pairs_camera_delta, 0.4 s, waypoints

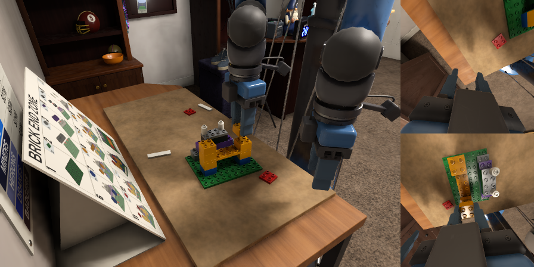R 99 -18 620, 4 84 54, -40 -49 78, 30. L 224 76 491, 4 84 54, 21 -53 82, 43. Base. Camera 446, -4 -84 -54

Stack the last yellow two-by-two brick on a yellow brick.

R: position x=+0 y=+9 z=+6 rotation rx=-0.1 ry=+0.0 rz=+0.0 grip=-30 | L: position x=+0 y=+0 z=+0 | base forward=+0 left=+0 turn_left=+0.0
